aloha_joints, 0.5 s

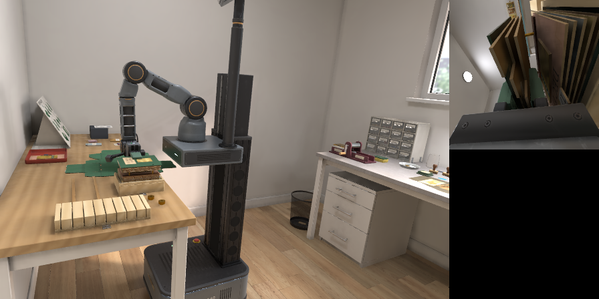R joints 5 56 126 86 85 -91, 364 163 105, 1 100 -9, -1 -9 -100, 18. Torso joints 551. Base. Camera 612 1355 460, -47 -85 -23, -88 47 8
[0.081, 0.981, 2.196, 1.502, 1.481, -1.596, 0.19, 0.551, 0.000, 0.000, 0.000]

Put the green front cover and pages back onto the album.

[0.073, 0.970, 2.205, 1.513, 1.419, -1.599, 0.17, 0.551, 0.000, 0.000, 0.000]
